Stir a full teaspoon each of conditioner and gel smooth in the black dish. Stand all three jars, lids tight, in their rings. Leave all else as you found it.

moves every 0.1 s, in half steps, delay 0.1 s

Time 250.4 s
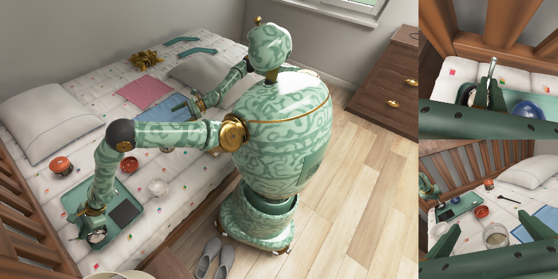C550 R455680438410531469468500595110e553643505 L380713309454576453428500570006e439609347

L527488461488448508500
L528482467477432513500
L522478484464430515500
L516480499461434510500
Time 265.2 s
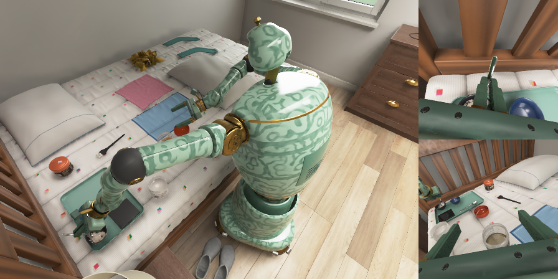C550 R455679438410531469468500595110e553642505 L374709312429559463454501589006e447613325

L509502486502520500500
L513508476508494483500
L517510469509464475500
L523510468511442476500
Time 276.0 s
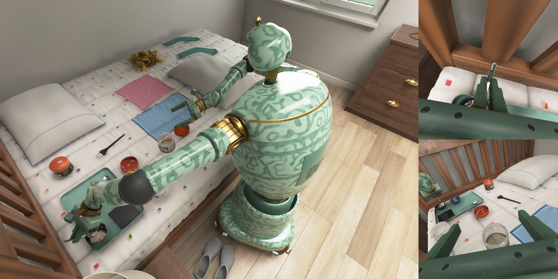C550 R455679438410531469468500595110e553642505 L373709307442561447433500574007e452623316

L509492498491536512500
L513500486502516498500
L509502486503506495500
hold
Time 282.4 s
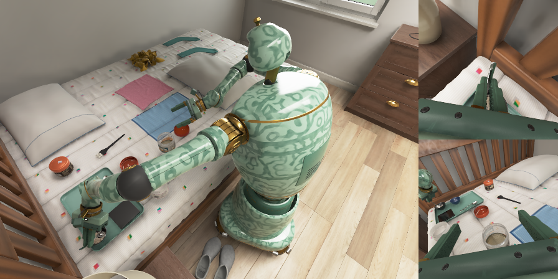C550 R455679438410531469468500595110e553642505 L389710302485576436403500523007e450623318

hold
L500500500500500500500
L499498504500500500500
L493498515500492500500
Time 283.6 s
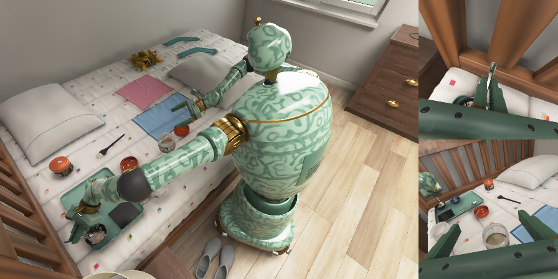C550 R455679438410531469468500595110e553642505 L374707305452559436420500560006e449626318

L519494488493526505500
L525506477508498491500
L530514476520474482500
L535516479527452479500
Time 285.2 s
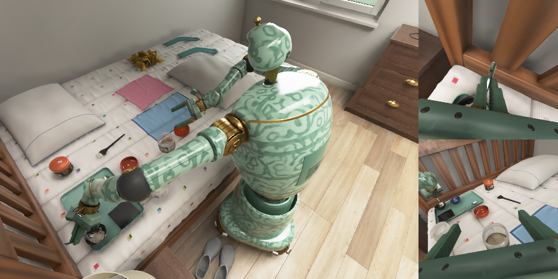C550 R455679438410531469468500595110e553642505 L375707304451557434419500559006e449625319

L518494492490528506500e509464496
L525506481508502491500
L527512477520476484500
L533514481527454481500
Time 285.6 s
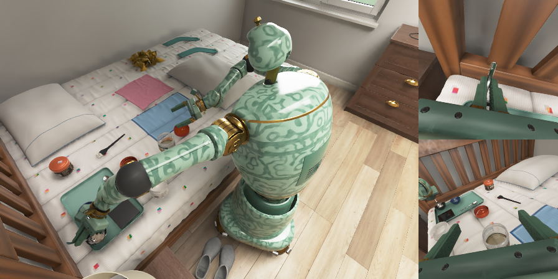C550 R455679438410531469468500595110e553642505 L379708302447558438424500565006e450620319

L539516488528440484500
L541514499525432489500
L537512510518434492500
L520506521511448496500
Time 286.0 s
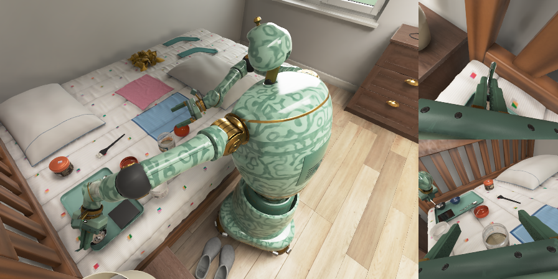C550 R455679438410531470468500595110e553642505 L387711301485574435402499522006e449625319

L503502523504470499500
L486502507500516500500
L478502489498556500500
L484496480493550503500
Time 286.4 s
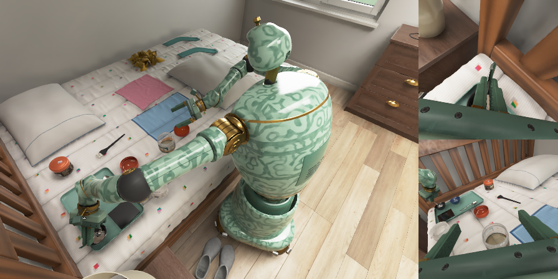C550 R455679438410531469468500595110e553642505 L385712302482575437404500528006e449625319

L494490482487522505500
L504484491472484506500
L515478499461456510500
L508480502467452509500
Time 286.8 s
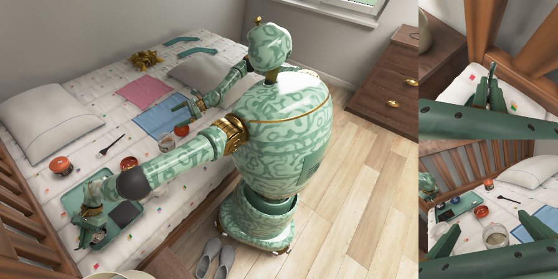C550 R455679438410531470468500595110e553642505 L385710300480565427404501527006e449626319

L494488501481462504500
L485500501498482500500
L477510503515508499500
L470512506525534497500
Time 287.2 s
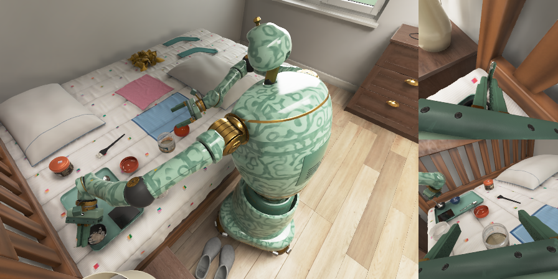C550 R455680438410531470468500595110e553642505 L383709300495558419400500507006e447645322

L465512511530554494500
L469512522526564491500
L475510529523566491500
L492506527516554493500
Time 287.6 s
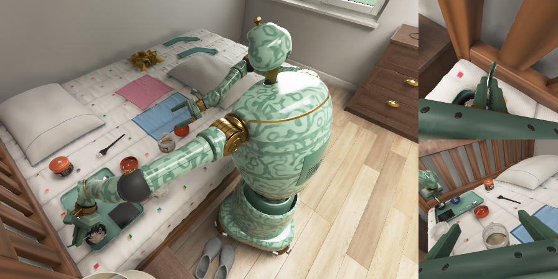C550 R455679438410531469468500595110e553642505 L377712304470572438410501544006e448630320

L510502519507538497500
L527500500502512498500
L535498479500486500500
L536494465495460503500
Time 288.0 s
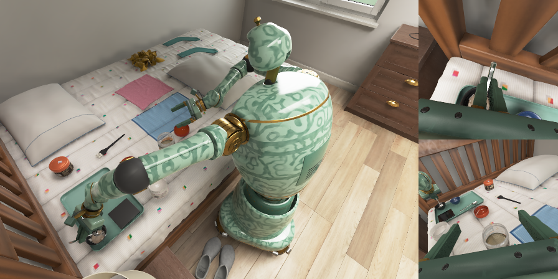C550 R455679438410531469468500595110e553642505 L379712306460575448421500561006e449618321

L535488462487442505500
L524490474487452505500
hold
L505498497498494502500
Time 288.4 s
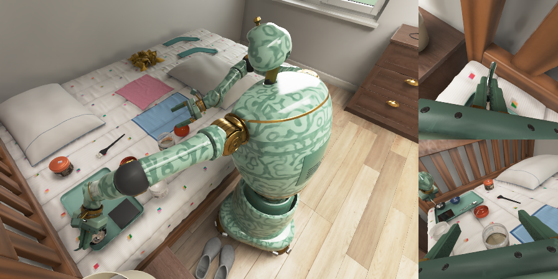C550 R455680438410531470468500595110e553642505 L385711300476570433406500533006e448622321

hold
hold
L506492501485478503500
L512482503470458506500
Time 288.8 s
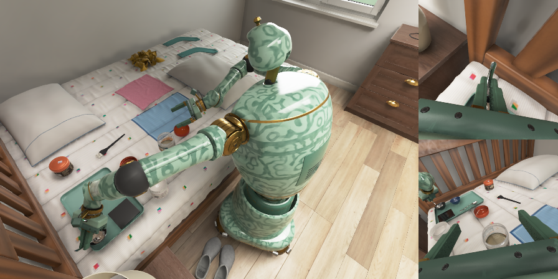C550 R455679438410531470468500595110e553642505 L386710300480567429404500527006e448626321

L510482502468454507500
L496488499479462504500
L485498501496480501500
L479510502513504499500
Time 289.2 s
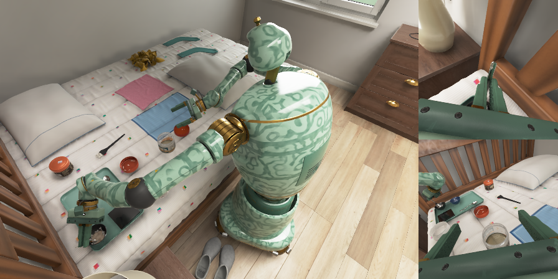C550 R455680438410531470468500595110e553642505 L385708300499557418400500501006e448648323

L471512502523530499500
L463512508529550496500
L465512519528562494500
L471510529524566493500
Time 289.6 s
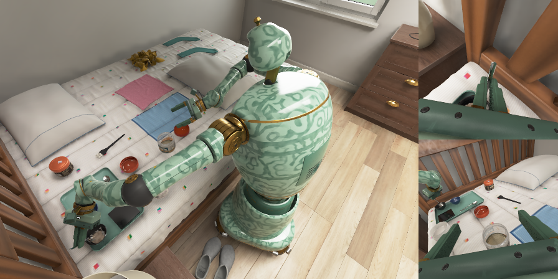C550 R455679438410531469468500595110e553642505 L378711302477570432405500532006e447632321

L488506528516558493500
L508502522509540496500
L524500503504514499500
L534498477502482500500
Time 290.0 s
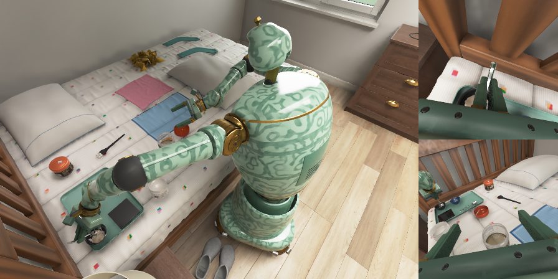C550 R455679438410531469468500595110e553642505 L378712306461575447419500558006e447618323

L539494463493456503500
L537486469480440506500
L532482484469436510500
L519482496470444508500
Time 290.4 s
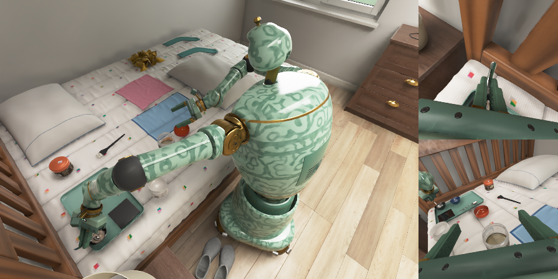C550 R455679438410531470468500595110e553642505 L385710301479569431405500530006e447620323

L505486497474456505500
L501490494481464502500e526664502
L492502498498486500500e516592512
L479508502515510499500
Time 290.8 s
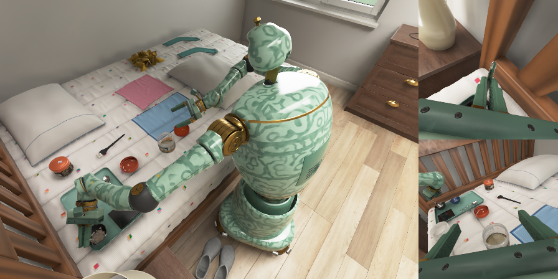C550 R455680438410531469468500595110e553642505 L385708300500559419400500501006e450653321

L478510499521528498500e507464475
L476512505521538498500e518466465
L479512512519540496500e528492465
L483510513517542496500
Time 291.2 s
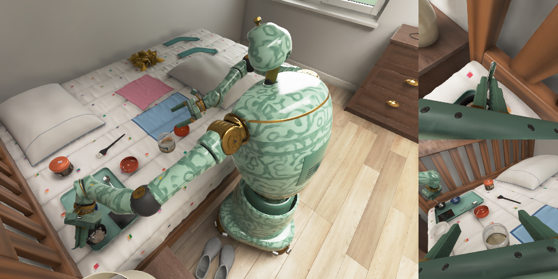C550 R455679438410531469468500595110e553642505 L381711301485569429402500522006e452648317

L484508515513548495500
L496504511509540498500
L515500499504514499500
L530498486500486502500
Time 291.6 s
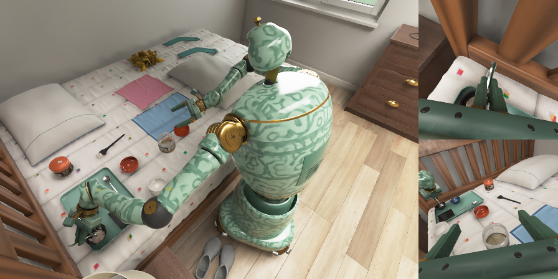C550 R455679438410531469468500595110e553642505 L379712304468575442412500548006e461652310

L533494479491462504500
L529490482485452505500
L520486492478452506500
L511484496479462504500e452474541
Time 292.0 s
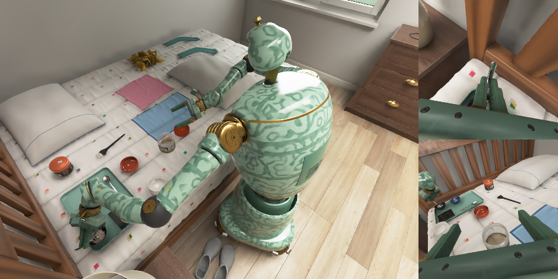C550 R455679438410531470468500595110e553642505 L385711300483570431403500524006e460653311

L497488495489480502500e471494529
L488498499502498500500e494504509
L485506503511514498500
L487506503513520497500
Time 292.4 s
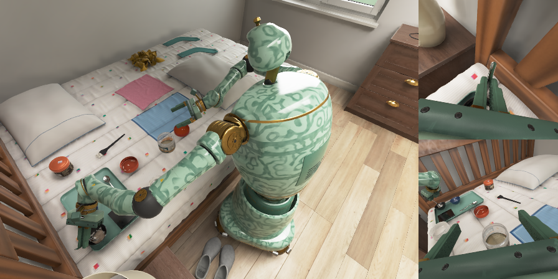C550 R455680438410531469468500595110e553642505 L383710300489567427401500516006e454650316

L494504501511518498500
L498504500508514500500
L500504500509512498500
L502504500509510498500
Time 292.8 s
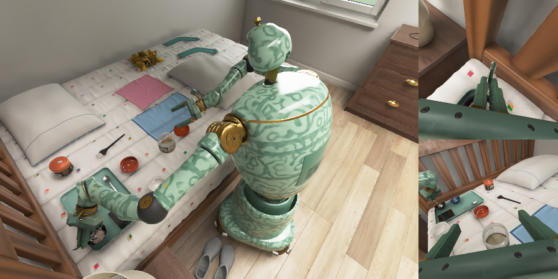C550 R455679438410531469468500595110e553642505 L382711301482573434404500527006e458652312

L506502499
L513496497496494501500
L519490496485476503500
L519486498481466504500
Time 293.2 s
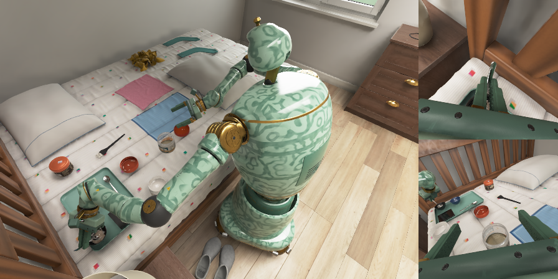C550 R455679438410531469468500595110e553642505 L384711300483572433403500525006e459653311

L513486499479466504500
L507486497481470502500
L496490499493482503500
L485502501506498499500e499526512
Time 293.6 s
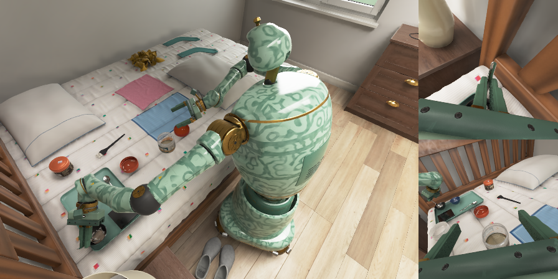C550 R455679438410531470468500595110e553642505 L386709300498562422400500502006e451649318

L475510503517522498500e517516487
L468514507523546497500e528500465
L470514516521560496500e541500454
L476508524517562496500e551516456
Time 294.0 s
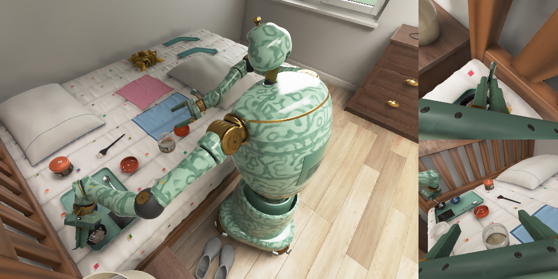C550 R455679438410531469468500595110e553642505 L381711301485571432403501523006e454652317

L498504518511544498500
L519500506
L527500500500478500500
L520500500500440500500
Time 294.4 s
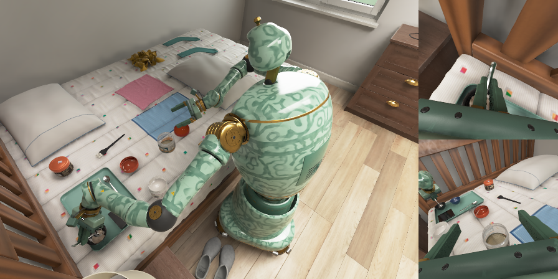C550 R455679438410531469468500595110e553642505 L382712304473576440409500540007e462656310

L510496500498446500500
L504494499498474500500
hold
hold
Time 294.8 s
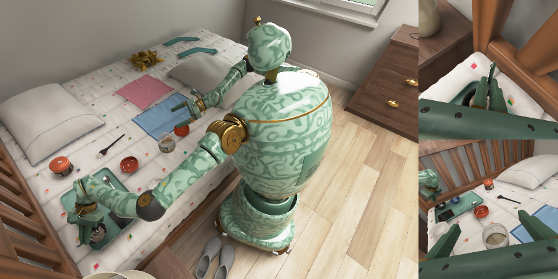C550 R455679438410531470468500595110e553642505 L383712304489575435401500517007e455653315

L500500492500482500500
L500498482500468502500
L485486483489494504500e483482515
L475482491474536505500e501470488
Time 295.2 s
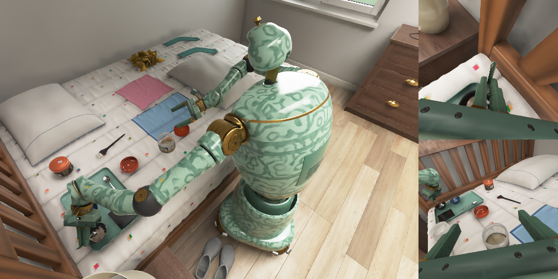C550 R455680438410531470468500595110e553642505 L382712302495574432400500506007e452651319

L477480501464560507500e528490465
L488480508463562510500e547516455
L502486502477544509500
L514494493495524503500
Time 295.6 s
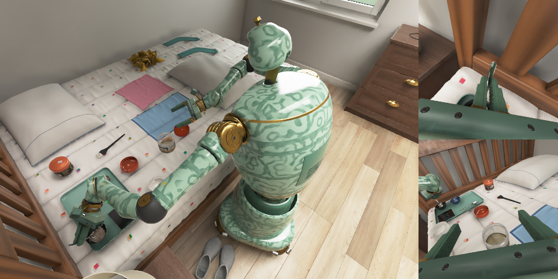C550 R455679438410531469468500595110e553642505 L379708302463556426410500544007e459651311

L525504487511496494500
L532510486523472491500
L535514491526450491500
L540514496526436493500
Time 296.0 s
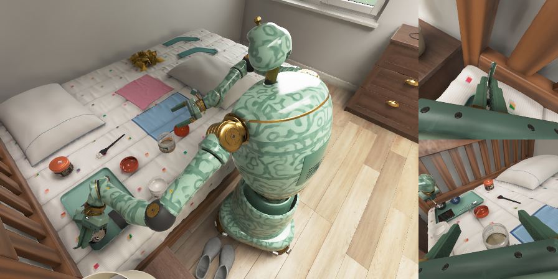C550 R455679438410531469468500595110e553642505 L384710300473565429406499535007e463654309

L537510508522434494500e458482534
L531508517517438498500
L510502521508454500500
L488498516502474500500
